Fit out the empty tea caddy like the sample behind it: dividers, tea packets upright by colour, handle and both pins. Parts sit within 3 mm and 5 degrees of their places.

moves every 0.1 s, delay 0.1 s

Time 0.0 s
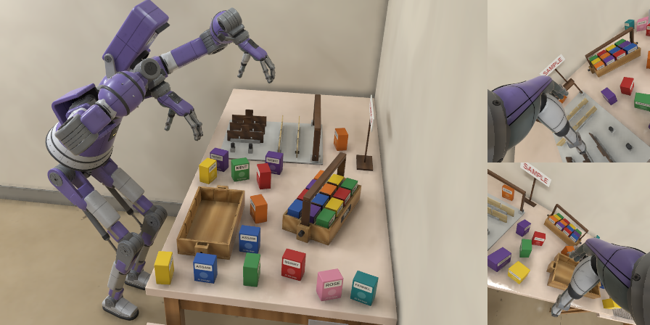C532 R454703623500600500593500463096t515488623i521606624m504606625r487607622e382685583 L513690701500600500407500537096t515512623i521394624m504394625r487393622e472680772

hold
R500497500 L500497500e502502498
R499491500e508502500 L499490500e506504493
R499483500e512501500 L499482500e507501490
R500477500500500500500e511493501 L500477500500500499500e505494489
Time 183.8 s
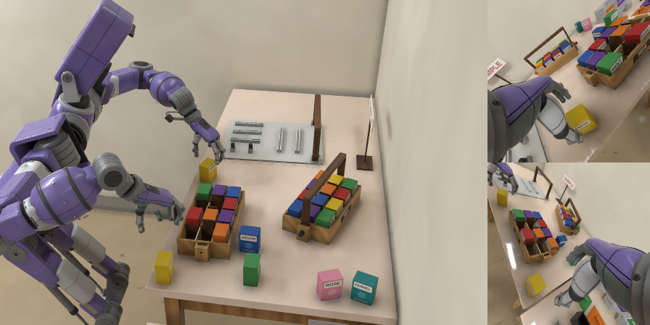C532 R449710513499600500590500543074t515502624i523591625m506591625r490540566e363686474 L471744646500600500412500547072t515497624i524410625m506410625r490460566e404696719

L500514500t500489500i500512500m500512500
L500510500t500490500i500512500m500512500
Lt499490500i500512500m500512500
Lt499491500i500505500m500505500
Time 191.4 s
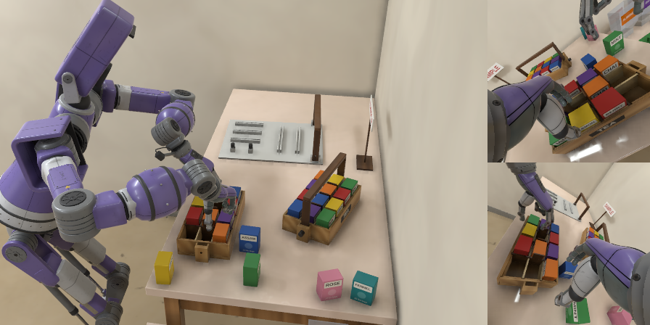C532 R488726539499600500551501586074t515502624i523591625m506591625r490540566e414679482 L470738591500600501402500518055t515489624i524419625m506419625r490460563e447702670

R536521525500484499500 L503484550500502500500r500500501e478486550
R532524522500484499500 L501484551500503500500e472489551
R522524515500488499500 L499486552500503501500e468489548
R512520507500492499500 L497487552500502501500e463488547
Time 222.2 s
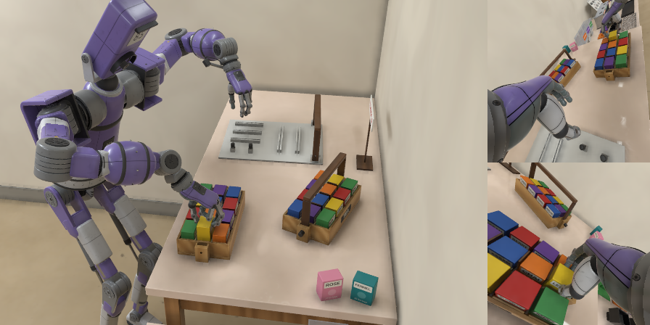C532 R475740553499600499599501484035t516520624i524570625m506570625r490543556e388669523 L498710676500600500443500582054t515488624i524419625m506419625r490460566e439675752

R500505500
R500504500
hold
hold
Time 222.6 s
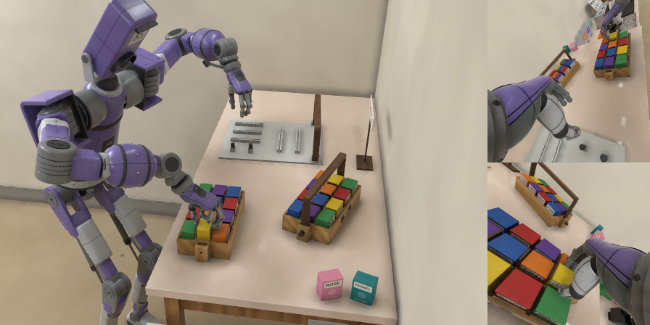C532 R475742553499600499599501484035t516520624i524570625m506570625r490543556e388670522 L498710676500600500443500582054t515488624i524419625m506419625r490460566e439675752

hold
Rt498490500i500504500m500503500r500501500
Rm501502499
Ri499505500m501502499
Rt499494500i499505501m500503500
Rt500499500i499505500m499504501
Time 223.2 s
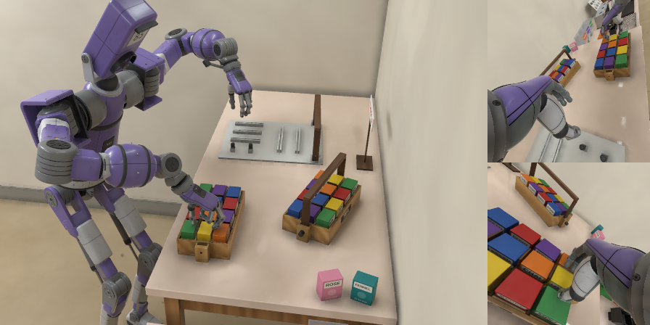C532 R475742553499600499599501484047t514511624i524574625m507572624r490543556e388670522 L498710676500600500443500582054t515488624i524419625m506419625r490460566e439675752

Rt500502500i499504500m499505501
Ri498503499m498504500
Ri499503500m498504500
Rm498504500
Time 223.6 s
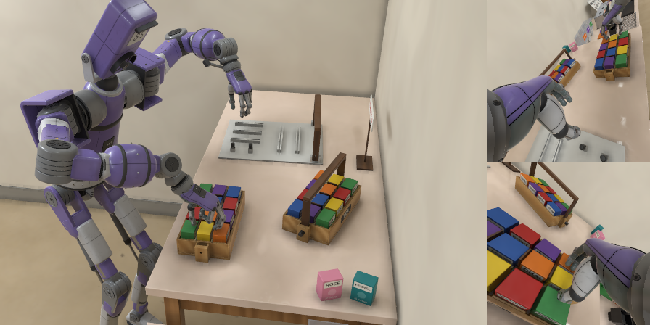C532 R475742553499600499599501484052t514511624i522579625m506577625r490544556e388670522 L498710676500600500443500582054t515488624i524419625m506419625r490460566e439675752

Ri500502500m499504500
hold
hold
hold
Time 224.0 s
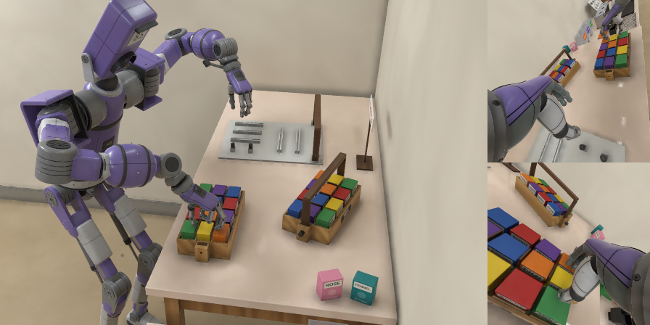C532 R475742553499600499599501484055t514512624i521582625m504582625r490544556e388670522 L498710676500600500443500582054t515488624i524419625m506419625r490460566e439675752

Lt500503501i500496501m500498501r500500501
Lt500510501i499489501m499492501r500502513
Lt500518500i498481500m499484501r498490539
Lt500520498i498481498m498479499r497454554
Lt500515498i498489499m498483499r496435542
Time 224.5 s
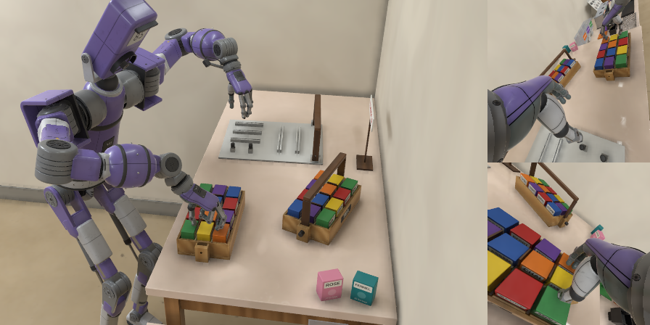C532 R475742553499600499599501484055t514512624i521582625m504582625r490544556e388670522 L498710676500600500443500582080t515501625i522404626m506407626r490459592e439675752

Li499494498r499450519
Lr501471500
Lr501489498
R500499500t501497500i502503500m502503500r500498507 L502500501500499500500t500498501i500501500m500503500r500497498
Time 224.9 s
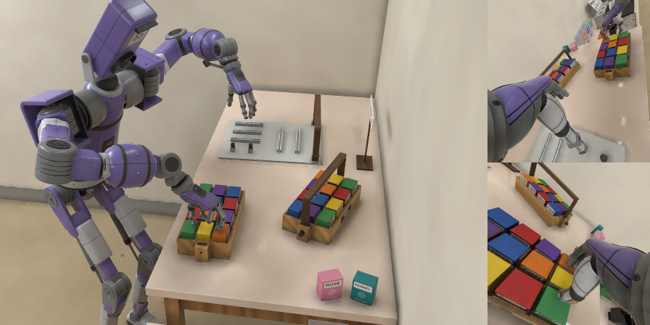C532 R475742553499600499599501484055t514512624i521582625m504582625r490544556e388670522 L498710676500600500443500582096t515512623i521398626m504394625r488398623e439675752

R498490499t501496500i502504500m502504500 L513500506500496500500t500492501i500506500m500508500r500507499
R494480498i502503500r500499507 L526501512500492500500t500487501i500508499m500512500r500511500
R482475493r500499505 L537502517500489500500t500487501i500506499m500512500r500511500
R469476489 L543502519500487500500i500508499m500512500r500512500
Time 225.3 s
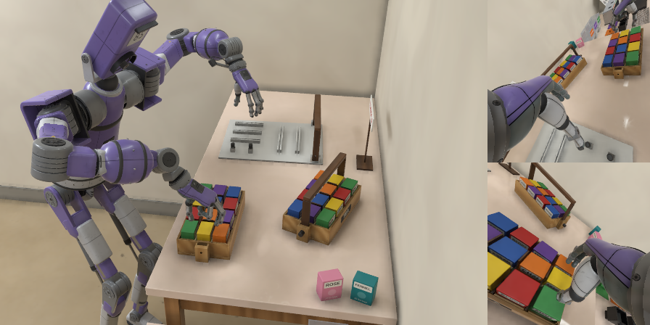C532 R473736552499600499599501484062t515508624i523585625m506585625r490542563e386668522 L506710679500600500437500577084t515504624i521407626m504404625r488404622e440674751

R460478485 L545501520500486500500i500505500m500511500r500511500
R456481484500500500500e448499496 L545501521500486499500t500498498i500505500m500505500r500505500
R453482483e443502499 L547502522501485499500t500493499i500505500m500504500r500503500
R452484483 L547502521501485499500t500497500i500504500m500501500
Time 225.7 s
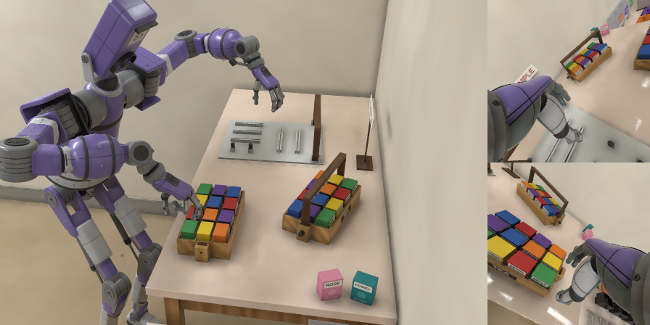C532 R456727545500600499599500484062t515508624i524585625m506586625r490541566e366667519 L525711688499600500422500563067t515496625i521413625m504415625r488415622e448675749

R452486482 L547503521500485499500t501500500i500502500m500502500
R452486482 L547503521500485499500t501500500m500501500
R452486482 L547503521501485499500t500491500i500504500m500502500
R452486482501500500500 L546503521501486499500t500498500i500501500m500501500
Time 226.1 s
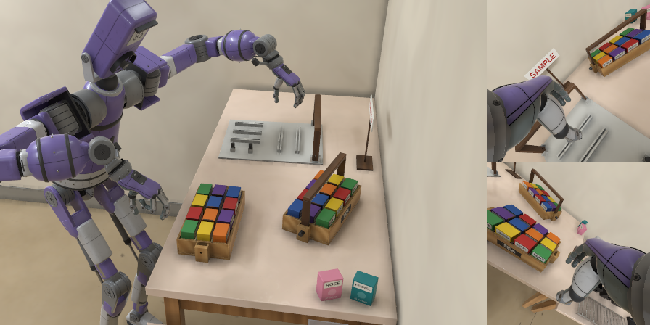C532 R435720538500600499599500484062t515508624i524585625m506586625r490541566e341673522 L545712697499600499410499545062t516493625i521416625m504416625r488416622e458678743

R451486482 L547505521501485499500t500497500i500502500
R451487482500501501500 L547506521501485499500t500502500i500499500m500499500
R453488482 L543509519501486499500
R454487482e470518525 L539512517500487499500
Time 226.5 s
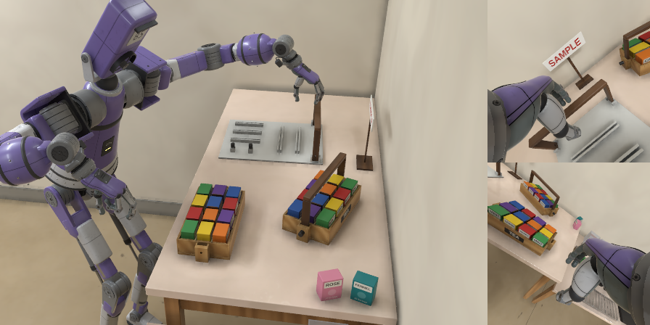C532 R414714530501600500599499483062t515508624i524585625m506586625r490541566e321686532 L565715706499600499403499524057t515489625i521418625m504417625r488416622e471683734

R462489486e479513520 L527515512501491498500
R472493490 L514515506501494498500
R485496494 L506510502501497499500
hold
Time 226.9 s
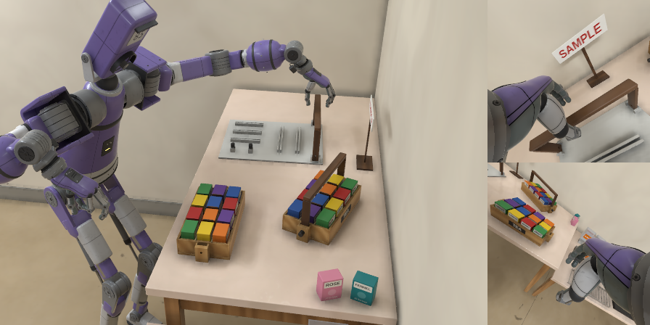C532 R400710525500600500598500483062t515508624i524585625m506586625r490541566e311693541 L575721711500600499401500512058t515490625i521417625m504416625r488416622e478685725

L500500500
hold
L500501500t500498500i500503500m500503500r500503500
L500506500t500492500i500508500m500509500r500508500
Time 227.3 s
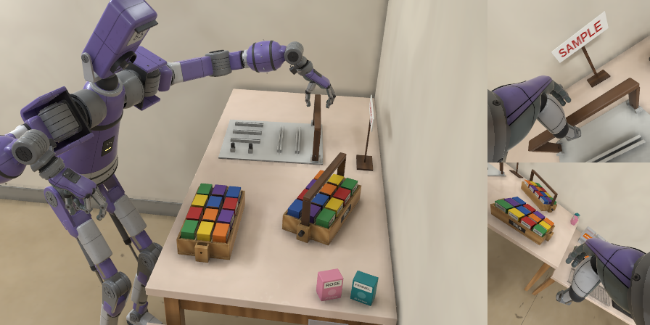C532 R400710524500600500598500483062t515508624i524585625m506586625r490541566e310693541 L575722711500600500401500512057t515490625i521418625m504417625r488416622e479686725

L500512499t500488500i500512500m500512500r500512500e497499503
R500500500 L500515500t500489500i500512500m500512500r500512500
L500514500t500490500i500512500m500512500r500512500
L500509500t500490500i500511500m500512500r500512500
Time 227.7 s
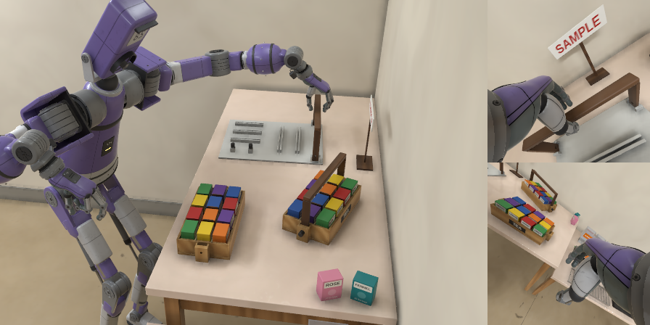C532 R400710524500600500598500483062t515508624i524585625m506586625r490541566e310693541 L575727711500600500401500512031t515477625i521432626m504431626r488430622e478686726

L500504500t500490500i500506500m500506500r500506500
Lt500495500i500504500m500504500r500505500
Lt500493498i500505499m500502499r500506500
Lt502479493i500513496m500507497r500504499
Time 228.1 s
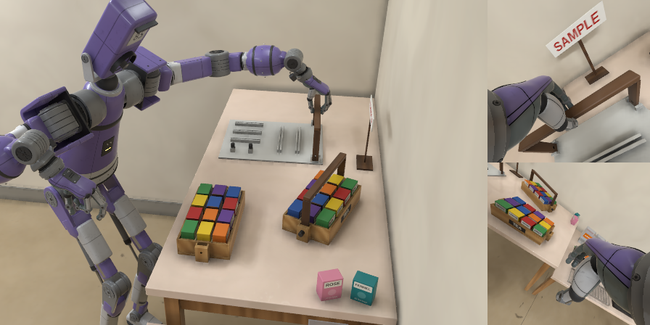C532 R399710524500600500598500483062t515508624i524585625m506586625r490541566e310693541 L575728711500600500401500512021t515473625i521437626m504437626r488437622e478686726

Lt503469487i499517493m500509495r500506498
Lt503472489i499514494m500507496
Lt502473490i499516494m501509497
L500498500t503471489
L500489500t503470489i500517494m501510497
L500479500t503471489r501505498
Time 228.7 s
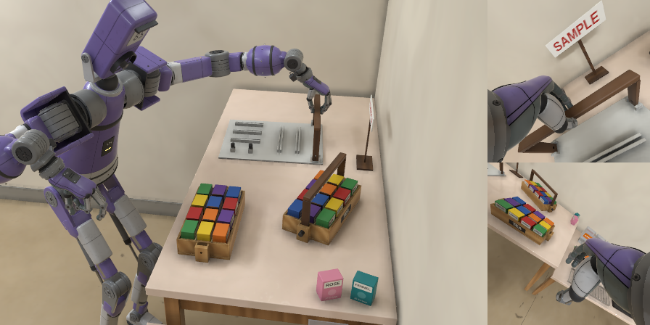C532 R400710524500600500598500483062t515508624i524585625m506586625r490541566e310693541 L575728711500600500401500512018t515472624i520439625m504438625r487438622e478686726

L500475500t502473491i500515495m500508497
L500477500t502476492i499513496
L500487500t501478493i499513496m500506498r500503499
Lt500480494i499512496r500502499
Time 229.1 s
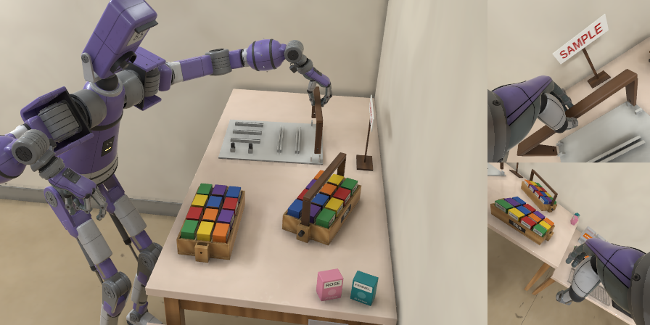C532 R400710524500600500598500483062t515508624i524585625m506586625r490541566e310693541 L575719711500600500401500512018t516472625i521438626m504439625r488439622e479684725

Lt499481494i499511496m500505498
Lt499483495
L498499498t499484495i500510497r500501500
L491497487t499482495i500511497
